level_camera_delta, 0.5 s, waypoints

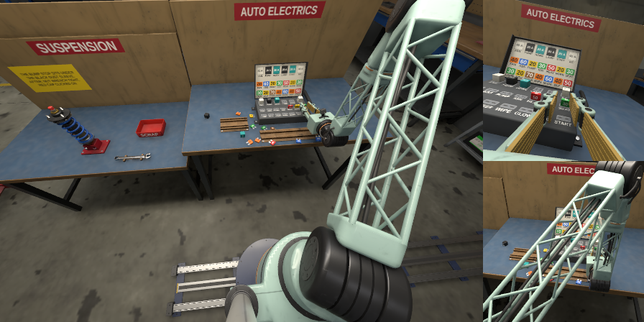R 407 638 863, -13 18 98, 99 -6 14, 33. Base. Camera 1585, 0 82 57, 100 0 0

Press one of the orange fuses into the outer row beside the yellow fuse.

R438477458503451451505
